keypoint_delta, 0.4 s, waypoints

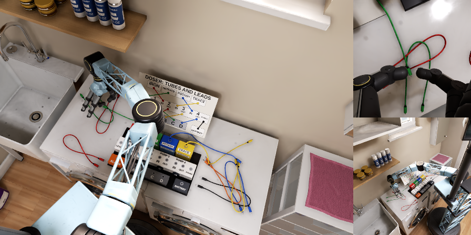R -327 1298 788, 5 97 -23, -74 -12 -66, 15, tips 0 -20 158, 30 125 157, 0 18 160, -30 125 157. Base. Camera 1401, 4 88 48, 100 -5 0

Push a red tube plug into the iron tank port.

R532522535469505517463506547t500500500m500500500r500500500 B500500500
